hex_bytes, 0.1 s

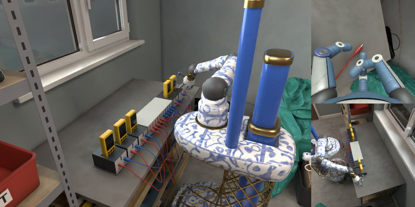R 215 703 1581, -12 79 60, 92 -14 37, 26, tips 0 -38 141, -18 -10 95, -4 2 144. Base. Camera 1501, -2 47 88, 100 4 0

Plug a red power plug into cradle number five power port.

7DD80F7E97857DF899D1C800800800800800800800800800800800800
